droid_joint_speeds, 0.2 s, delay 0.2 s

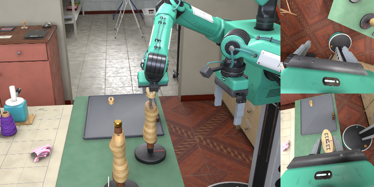R joints 119 -13 -122 69 122 -108 164, 557 38 1142, -10 -64 -77, -99 15 1, 41. L joints 151 74 -127 117 113 -103 40, 431 417 1227, 0 0 -100, 0 -100 0, 110. Torso joints 683. Base. Camera 906 1199 1714, -23 -87 -44, -97 26 -1

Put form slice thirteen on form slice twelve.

[-0.03, 0.00, -0.01, 0.01, -0.02, 0.03, 0.02, 0.79, 0.00, 0.00, 0.00, 0.00, 0.00, 0.00, 0.00, 0.00, 0.000, 0.000, 0.000, 0.00]
